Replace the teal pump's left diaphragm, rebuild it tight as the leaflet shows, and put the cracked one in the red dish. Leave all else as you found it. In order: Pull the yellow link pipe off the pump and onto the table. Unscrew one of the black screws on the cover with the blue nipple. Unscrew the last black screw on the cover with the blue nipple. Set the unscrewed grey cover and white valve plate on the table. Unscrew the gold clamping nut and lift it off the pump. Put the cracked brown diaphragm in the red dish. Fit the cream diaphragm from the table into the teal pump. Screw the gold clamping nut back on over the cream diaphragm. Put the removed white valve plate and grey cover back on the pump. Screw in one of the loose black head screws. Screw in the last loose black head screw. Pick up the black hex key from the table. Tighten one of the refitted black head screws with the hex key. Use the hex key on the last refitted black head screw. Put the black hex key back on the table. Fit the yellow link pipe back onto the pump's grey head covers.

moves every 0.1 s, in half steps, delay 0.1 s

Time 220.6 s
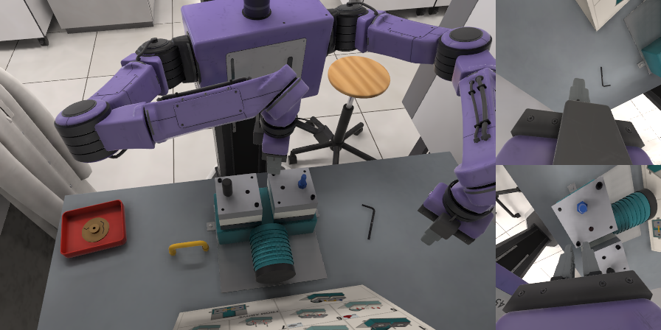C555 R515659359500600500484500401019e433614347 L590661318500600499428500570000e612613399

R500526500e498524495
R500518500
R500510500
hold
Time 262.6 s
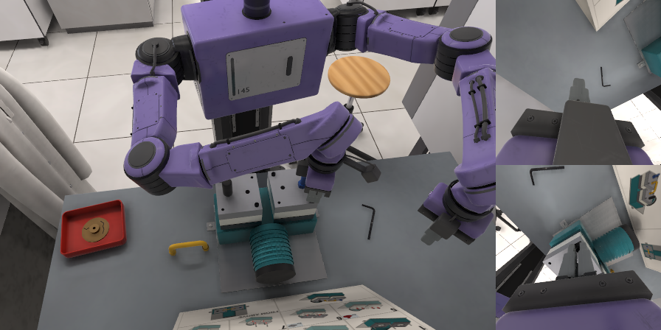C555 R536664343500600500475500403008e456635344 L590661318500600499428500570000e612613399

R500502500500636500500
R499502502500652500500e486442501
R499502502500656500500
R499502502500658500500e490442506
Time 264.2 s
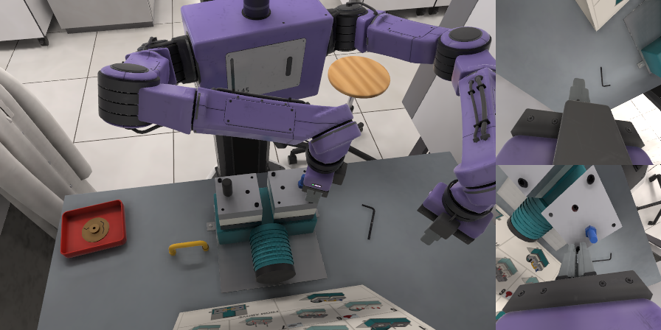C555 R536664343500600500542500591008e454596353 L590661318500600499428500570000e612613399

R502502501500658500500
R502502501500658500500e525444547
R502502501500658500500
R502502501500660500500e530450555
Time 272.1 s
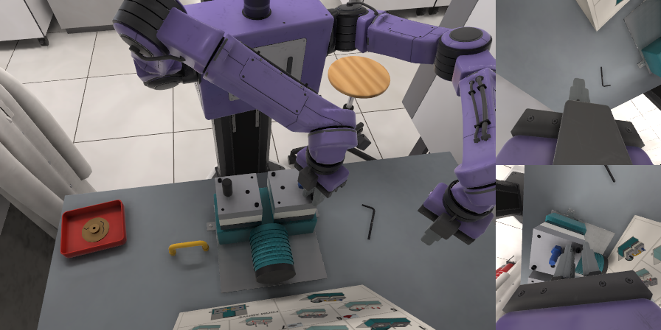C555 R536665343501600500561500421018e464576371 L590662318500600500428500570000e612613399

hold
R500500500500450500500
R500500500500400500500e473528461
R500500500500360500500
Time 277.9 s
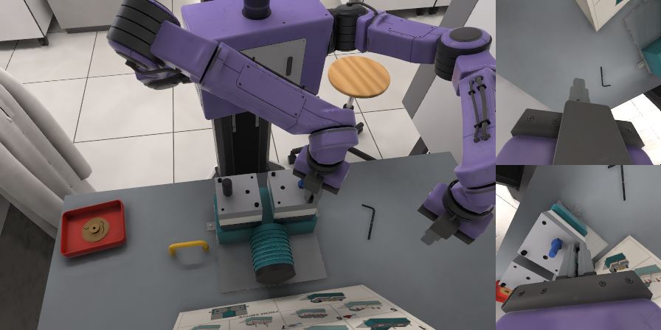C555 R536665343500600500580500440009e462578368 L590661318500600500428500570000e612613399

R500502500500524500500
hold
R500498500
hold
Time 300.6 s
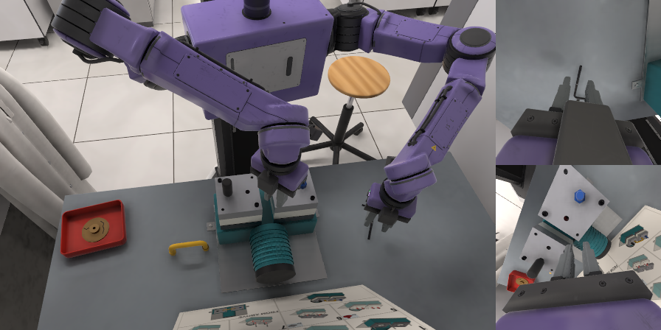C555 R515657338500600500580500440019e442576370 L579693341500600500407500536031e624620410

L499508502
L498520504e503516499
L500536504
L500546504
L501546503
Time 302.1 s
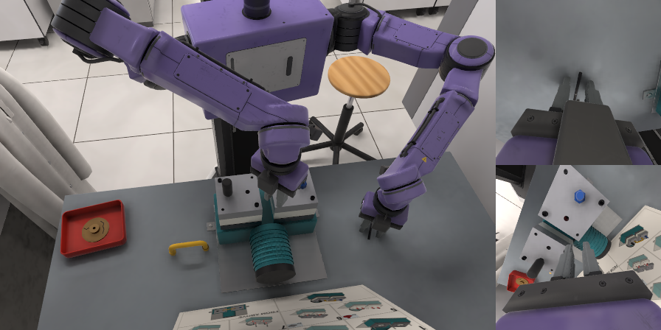C555 R515657338500600500580500440019e442576370 L578704342500600500407500536031e624625409

hold
hold
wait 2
R502492501500494500500 L500488500
R504484500501486498509 L500474500500504500500
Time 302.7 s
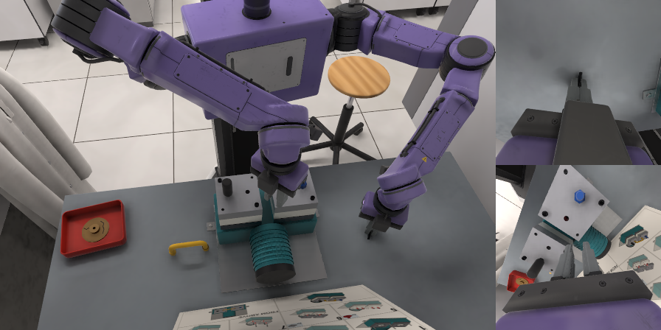C555 R515657338500600500580500440019e442576370 L578704342500600500407500536004e624625409

R519478499500458496500 L497456501497516505500e509490514
R533480497500428491500 L495444504493532512500e518498526
R548488496499398486500 L491440504488558523500e528508540
R555494495498380483500 L488444505481582531500e534518550
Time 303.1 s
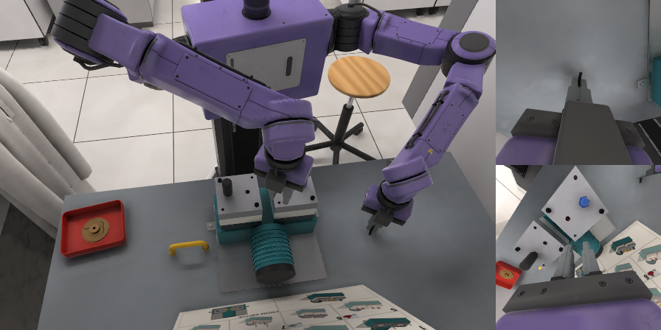C555 R518654338503600501593497463019e441578368 L578697342496600498411497546004e625624411

R559500495494370481500 L485450508473598533500e536530556
R562502495491366479500 L484450509465606536500e536538560
R562502495487364477500 L484450509457608534500
R562502495484364478500e515570451 L486448509450606534500
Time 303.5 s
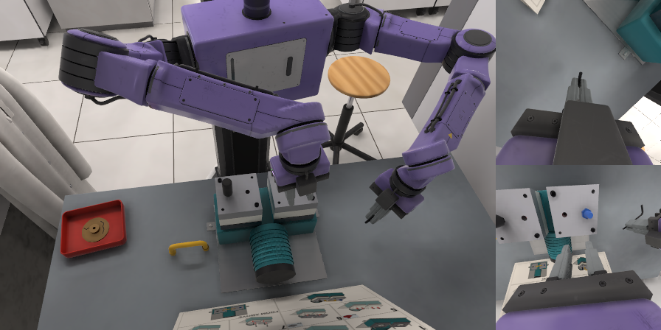C555 R528653337512599504593487534028e441587359 L575688343474596491449494586004e631628419

R562502495481364476500e519570456 L486450509443604531500
R562502495479364475500e522572459 L486448509437600530500
R562502495476366473500e524572463 L485448508429596526500
R562502495471366473500e528566469 L485446510423592525500
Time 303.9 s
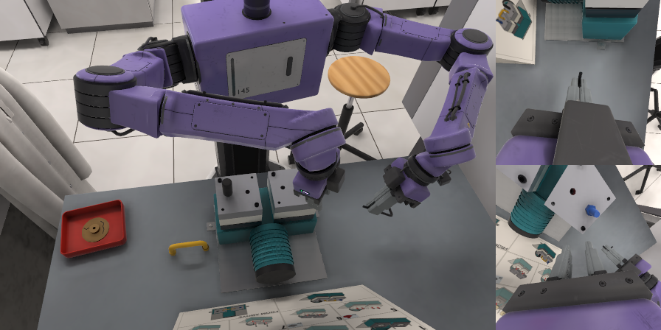C555 R538654336521597507541485590028e444598352 L573680345451585484503520598004e635633429

R562500495468368471500e530566473 L485446510417588524500
R562500495464368469500e533566477 L485446510411584523500
R564500495462370469500e534568479 L486446509407578521500
R562502495458372468500e536566483 L489448508406568518500
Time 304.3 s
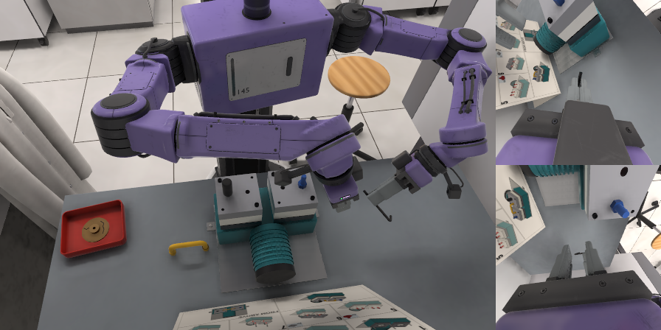C555 R548654335530595510467501594028e449609347 L570671346431568478540563567004e637638437

R562502495456372467500e539568487 L492454507420554514500
R562500495452374467500e543562491 L494466506438538510500
R562500495450376466500e546560495 L495478504462522507500
R561502496448380465500e544560499
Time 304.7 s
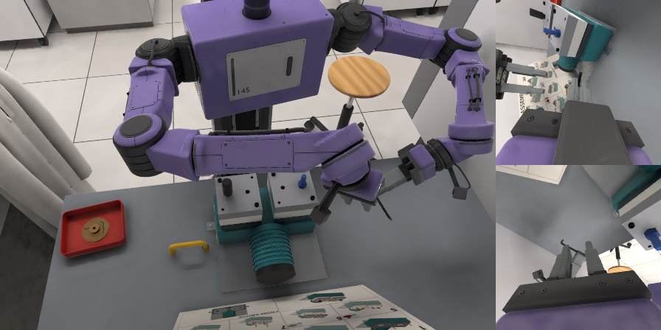C555 R559654334539591513416530546028e456620345 L569664347419552474548585521004e638641442

R558508497452394467500e540554501
R553516499458412473500e538550505 L500500500e500498500
R546530502471442482500
R539542507483468489500
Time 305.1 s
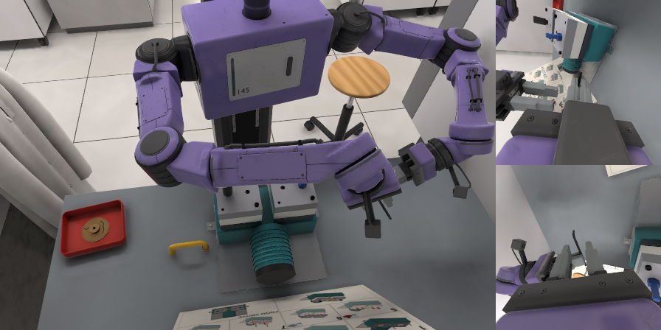C555 R568655334546587515414548484028e463629345 L569663348417550474547587515004e638642443

R532546508
R526544507
R518532505
R513522505
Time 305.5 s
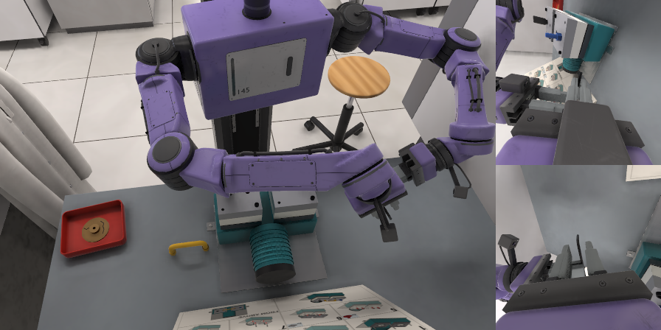C555 R573663335548586515418550474028e467633346 L569663348417550474547587515004e638641443

R505512503
R504506502500500500472
hold
R500500500
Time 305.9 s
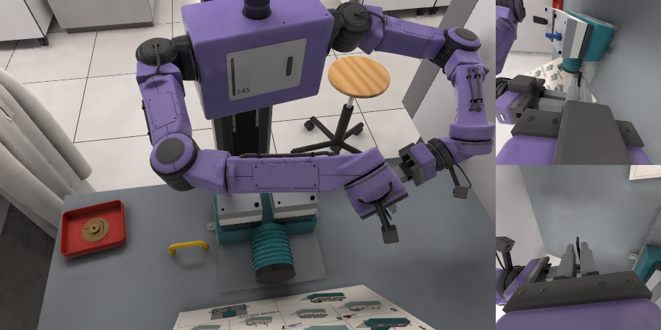C555 R574665335548587515418550474004e468635346 L569663348417550474547587515004e638641443

hold
hold
L498500499498500499500
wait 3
L499500502500500500524
hold
hold
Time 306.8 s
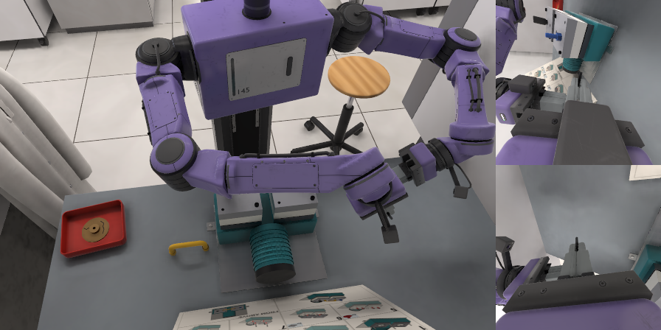C555 R574665335548586515418550474004e468635346 L569663348417550474547587515016e638641443

L500500500
L508494502
L520486506
L534478509
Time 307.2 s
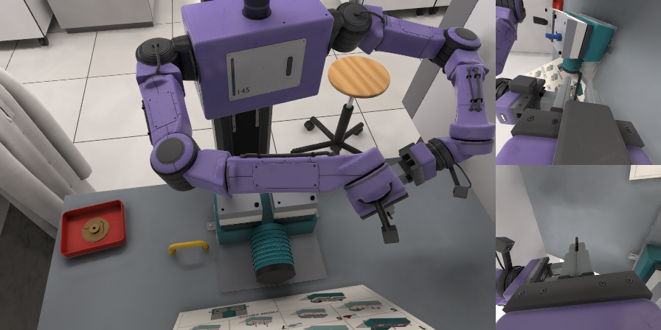C555 R574665335548586515418550474004e468635346 L570663348417550474547587515028e638641443

L541474513
R496496503499500502500 L536478513
R491486504497498501500
R474474511493492505500e484488496 L510494503
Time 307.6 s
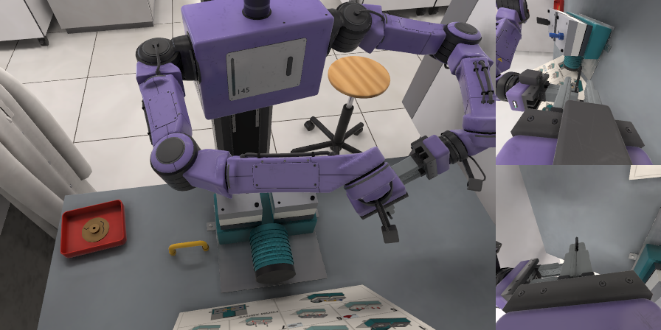C555 R574665336548587515417550474004e468634346 L576659350417550473547587515028e638639446

R448460522488482510500e471480491
R419452532481472515500
R399448541476462519500
R384448547474458523500
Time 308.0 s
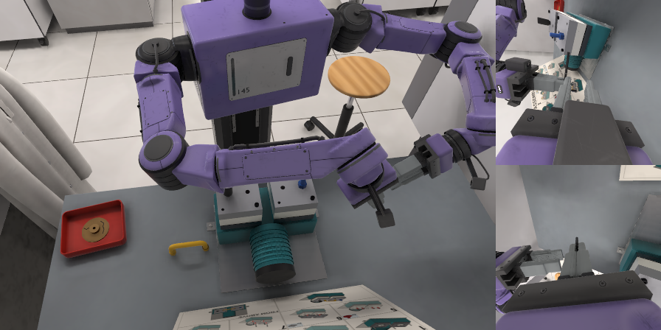C555 R566658339542590513418544462004e464632345 L576659350417550474547587515028e638639446

R378448550475454525500e434450496
R375448551479454527500
R374450553480452528500
R372456552480452528500
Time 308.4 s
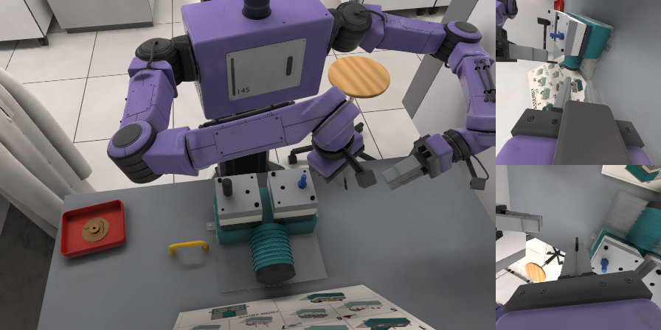C555 R546650347528596508427527438004e452624344 L576659350417550474547587515028e638639446

R370468553482452529500
R373490550485452528500e432468513
R379514549487454529500e434484513
R394532541490458527500e445502509 L500500500
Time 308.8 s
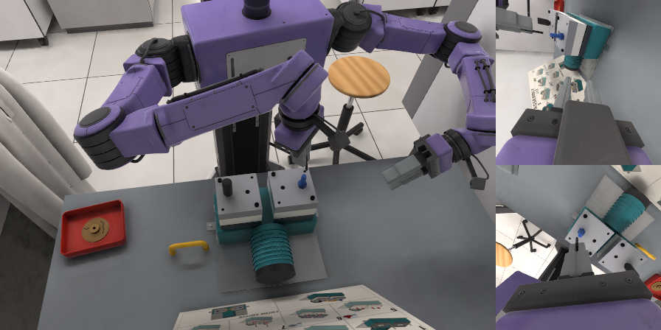C555 R526645355512599503443510418004e441616345 L576659350417550474547587515028e638639446

R419536534493468521500e455504508
R445530523497478514500
hold
hold
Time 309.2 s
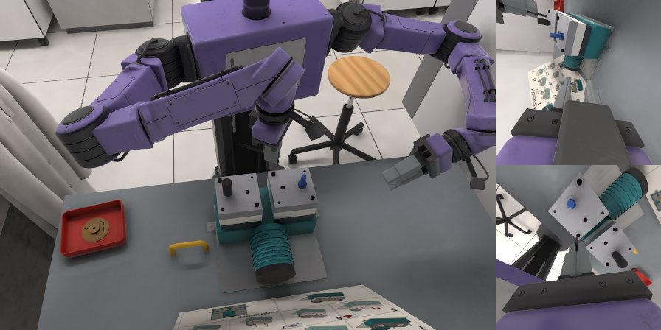C555 R513650360502600500458501409004e433616347 L576659350417550474547587515028e638639446

R496504503501498503500
hold
hold
hold
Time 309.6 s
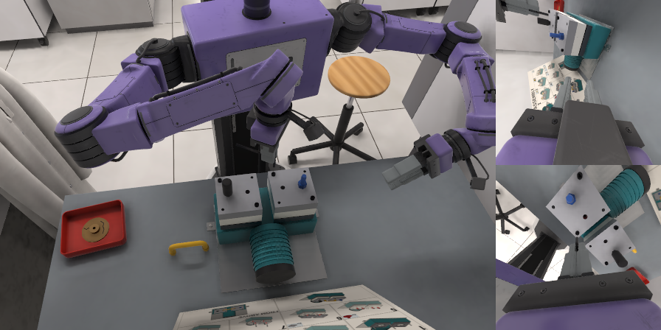C555 R512651361500600500459500409004e432616347 L576659350417550474547587515028e638639446

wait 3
R500500500
hold
hold
R500508500
R500516500
R498526499
R499530497
R499528497
